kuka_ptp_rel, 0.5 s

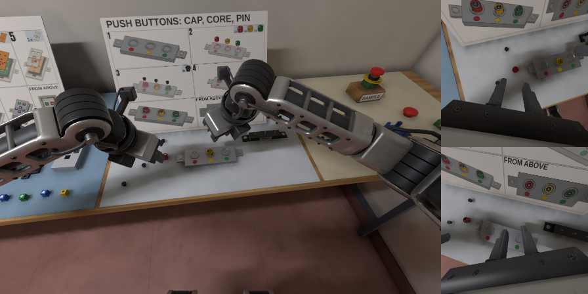R joints 57 20 -64 101 -133 86 34, 478 0 68, 35 24 -91, 57 -82 0, 27. L joints 45 50 -56 127 -131 86 44, 414 162 61, 38 -14 -91, -34 -94 0, 34. Torso joints 379. Base. Head 0 50. Camera 117 0 446, 64 0 -77, 0 -100 0

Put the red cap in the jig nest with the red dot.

R: PTP_REL {A1 -0.55, A2 10.08, A3 5.30, A4 -4.26, A5 1.22, A6 -4.52, A7 -1.77}
R: GRIP(32.8)
L: PTP_REL {A1 0.20, A2 -2.84, A3 -1.26, A4 -6.24, A5 -1.68, A6 -3.31, A7 -4.12}
